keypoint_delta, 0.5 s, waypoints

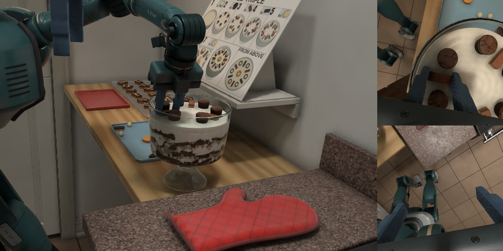R -171 92 582, 0 100 1, 10 1 -99, 110. L -31 283 870, -17 93 33, 90 0 44, 34. Camera 487, 2 35 94, 100 -7 0

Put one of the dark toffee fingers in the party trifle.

R500500501500501498500499498 L499494501515499506488499493
